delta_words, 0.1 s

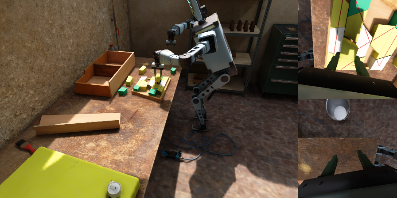R 233 876 2307, 0 100 0, 100 0 -4, 61. L 58 883 1687, 0 100 0, -96 0 29, 45. Base. Camera 1007, -2 56 83, 100 3 0

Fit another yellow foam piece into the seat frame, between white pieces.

R right 0 L left 1 down 4 ccw 1 close 1 B500500500
